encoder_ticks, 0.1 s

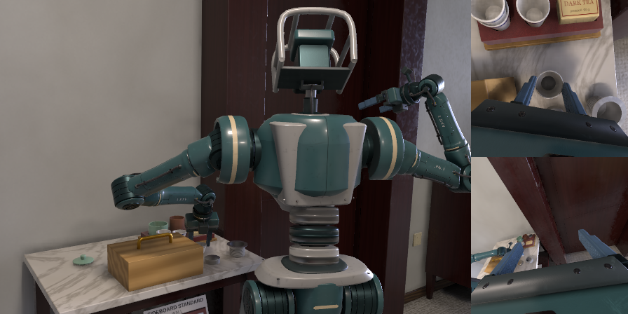R joints 11 68 64 135 -70 91 23, 293 -322 537, 82 46 -35, 45 -89 -10, 110. L joints 39 58 -68 118 -145 71 66, 421 247 44, 39 2 -92, 6 -100 0, 51. Torso joints 453. Base. Camera -1120 431 582, 97 -19 -14, -19 -98 2
2178,2820,2778,3582,1253,3083,2311,110,2486,2708,1270,3391,402,2859,2800,51,453,0,0,2048

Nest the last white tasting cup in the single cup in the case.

2178,2820,2778,3582,1253,3083,2311,110,2512,2724,1286,3404,445,2870,2765,47,453,0,0,2048
